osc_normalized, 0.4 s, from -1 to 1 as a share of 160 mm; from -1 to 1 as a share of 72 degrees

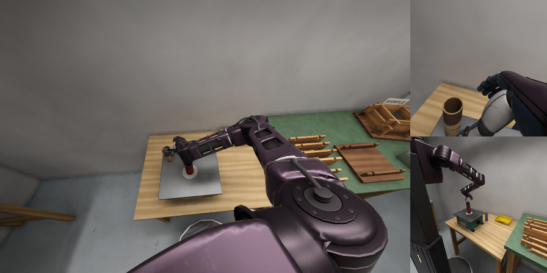R 529 -43 329, 30 43 -86, 88 -47 7, 70, tips 12 -2 104, 17 81 105, 3 81 105, -11 81 102, -23 79 90. Base. Head -25 53. Camera 118 -33 930, 54 -25 -80, -42 -91 0

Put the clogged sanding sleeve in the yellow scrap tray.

[0.055, 0.029, -0.101, 0.100, -0.006, -0.169, -0.75, 0.000, 0.000, 0.000, 0.000, 0.000, 0.000, 0.000, 0.000, 0.000, 0.000, 0.000, 0.000, 0.000, 0.000, 0.000, 0.000, 0.000, 0.000, 0.000, 0.000]
